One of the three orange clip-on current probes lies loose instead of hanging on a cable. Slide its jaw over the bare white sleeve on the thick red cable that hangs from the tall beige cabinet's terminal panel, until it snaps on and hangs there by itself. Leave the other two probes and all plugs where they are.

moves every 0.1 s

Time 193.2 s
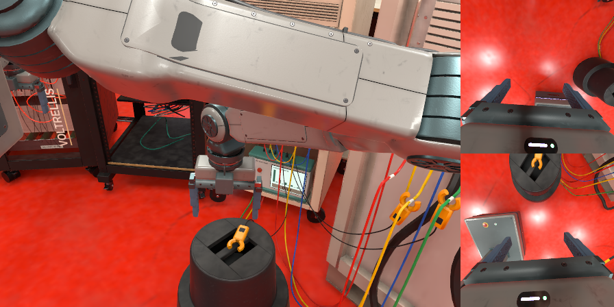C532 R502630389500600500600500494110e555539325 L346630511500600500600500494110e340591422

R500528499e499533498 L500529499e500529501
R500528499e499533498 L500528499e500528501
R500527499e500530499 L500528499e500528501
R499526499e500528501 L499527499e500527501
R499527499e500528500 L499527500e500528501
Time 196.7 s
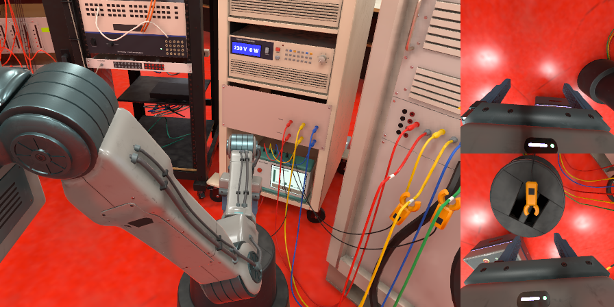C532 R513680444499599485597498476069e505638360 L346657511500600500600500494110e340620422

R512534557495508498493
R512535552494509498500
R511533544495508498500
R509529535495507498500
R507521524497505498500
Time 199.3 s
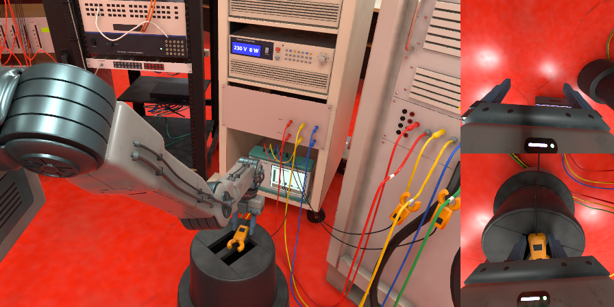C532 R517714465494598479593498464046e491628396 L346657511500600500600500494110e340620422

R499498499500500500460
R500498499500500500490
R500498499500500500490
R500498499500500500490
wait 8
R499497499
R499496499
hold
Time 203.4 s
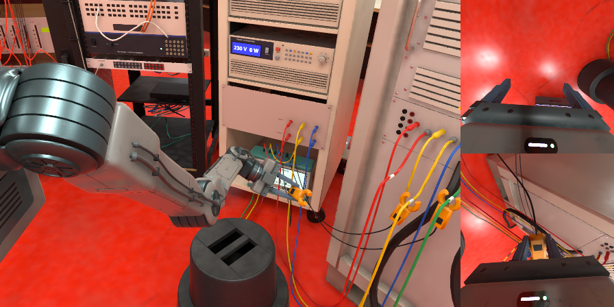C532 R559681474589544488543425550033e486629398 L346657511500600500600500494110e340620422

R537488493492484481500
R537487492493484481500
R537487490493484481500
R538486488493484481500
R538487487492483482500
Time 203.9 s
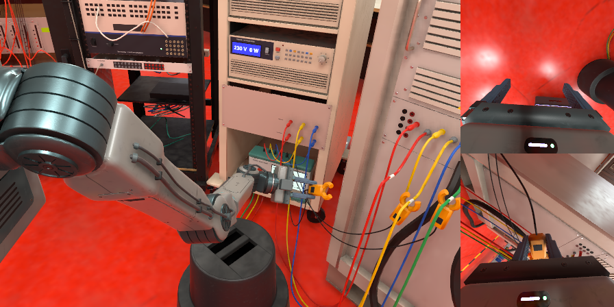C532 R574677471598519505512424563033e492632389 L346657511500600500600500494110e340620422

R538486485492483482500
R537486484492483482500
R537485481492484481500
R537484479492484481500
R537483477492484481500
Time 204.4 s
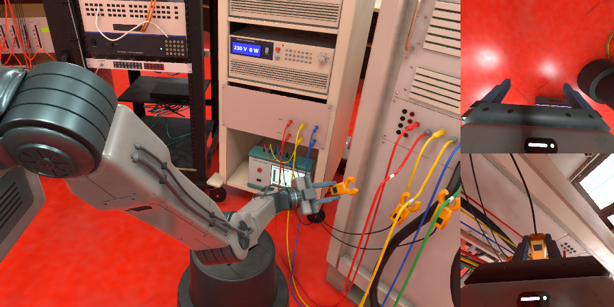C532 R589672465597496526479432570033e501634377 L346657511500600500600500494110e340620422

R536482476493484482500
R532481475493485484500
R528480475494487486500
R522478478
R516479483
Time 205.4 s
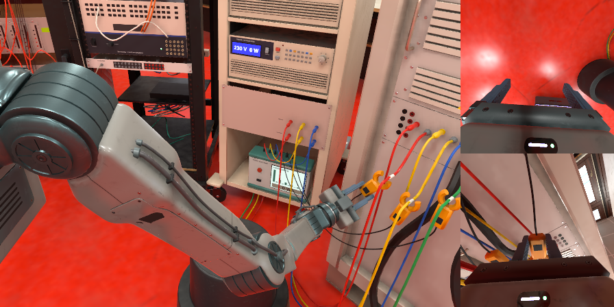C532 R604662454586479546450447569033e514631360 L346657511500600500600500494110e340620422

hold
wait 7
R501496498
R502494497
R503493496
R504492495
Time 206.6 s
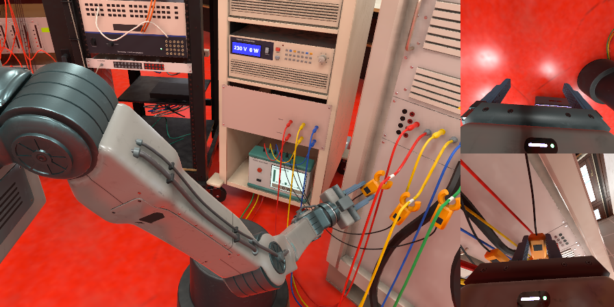C532 R605661453586479546451447569033e515631359 L346657511500600500600500494110e340620422

R503492495
R503491495
R502491496
R502490496
R501490496
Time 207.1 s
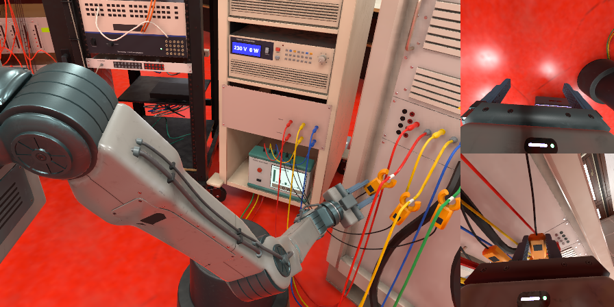C532 R606659452586479546451447569033e517630357 L346657511500600500600500494110e340620422

R500491495
R500491495
R500490495
R501491494
R500490495
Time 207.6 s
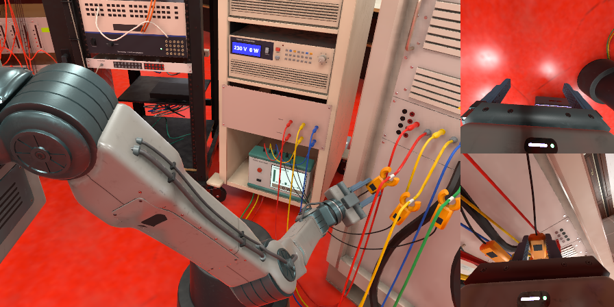C532 R607656450586479546451447569033e518630353 L346657511500600500600500494110e340620422

R500491495
R501489494
R502487494
R503485493
hold
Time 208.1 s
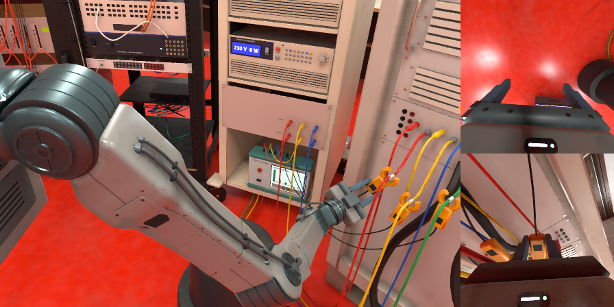C532 R606656449586481547451447569033e520629350 L346658511500600500600500494110e340620422

R503486495 L498498498
hold
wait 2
L499498498
R501492497
R500494499
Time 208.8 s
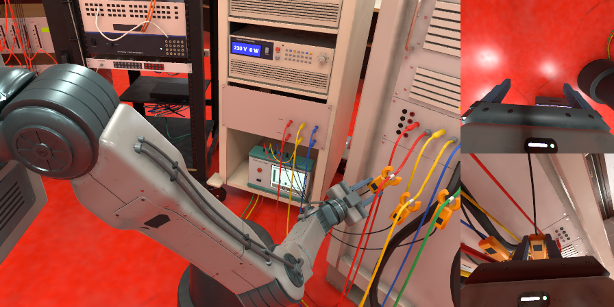C532 R607655449586481547451447569033e520629349 L346658511500600500600500494110e340620422

R499497500
R498499500 L499498499
R498499500
hold
hold
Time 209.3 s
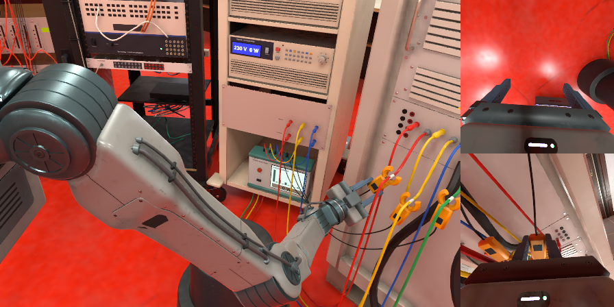C532 R607655449586479546450447569033e519629351 L346657511500600500600500494110e340620422

hold
R498500499501501500510
R498500500500501500509
hold
hold
R494500498
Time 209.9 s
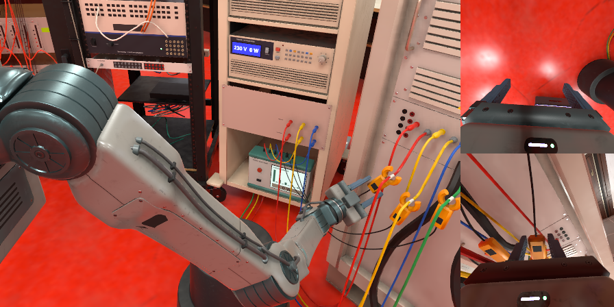C532 R607655449586480546451447569042e519630352 L346657511500600500600500494110e340620422

R486504496
R473509495
R461513495
R450514495501500499510 L499499499
R443514495
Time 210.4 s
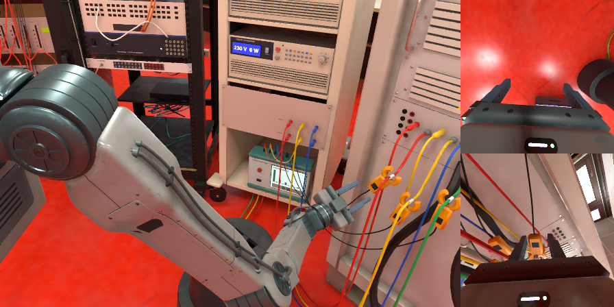C532 R596660448587480546451447569042e514633348 L346657511500600500600500494110e340620422

R442511497501500499528
R446508498
R459504499500500500500
R475501499
hold
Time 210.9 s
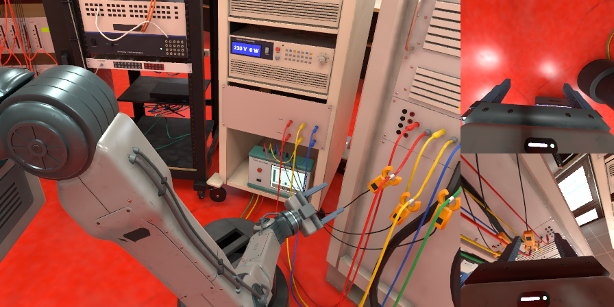C532 R578663447587479545451447569070e505639342 L346657511500600500600500494110e340620422

hold
hold
hold
hold
hold
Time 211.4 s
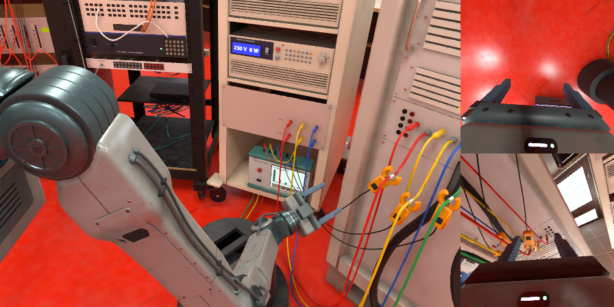C532 R577663447587479545451447569070e505640342 L346657511500600500600500494110e340620422

hold
hold
hold
hold
hold
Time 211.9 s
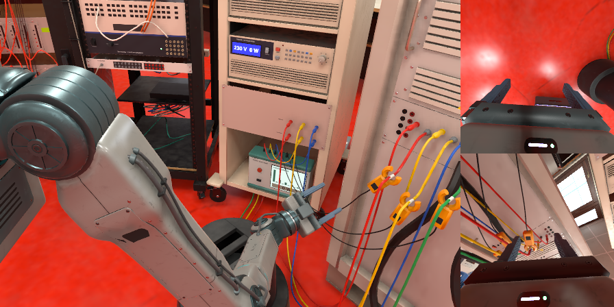C532 R577663447587479545451447569070e505640342 L346657511500600500600500494110e340620422

done
